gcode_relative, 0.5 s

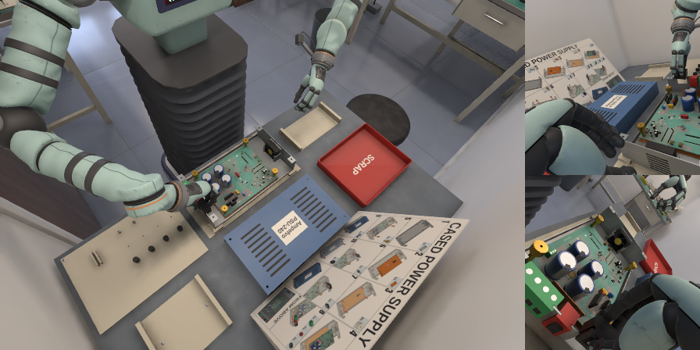R 438 -253 82, 13 2 -99, 4 100 2, 15, tips 14 24 104, 18 50 106, 3 52 105. L 381 125 152, -13 -49 -86, -83 53 -18, 20, tips 13 -23 104, 18 -56 105, 4 -55 106. Base. Camera 699 -352 731, -31 37 -88, 65 75 8

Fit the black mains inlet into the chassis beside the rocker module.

T1 G91 G1 X1.5 Y0.0 Z-5.8 A-0.1 B6.2 C0.0 S0.5
T2 G91 G1 X0.0 Y0.0 Z0.0 A0.0 B0.0 C0.0 S20.0
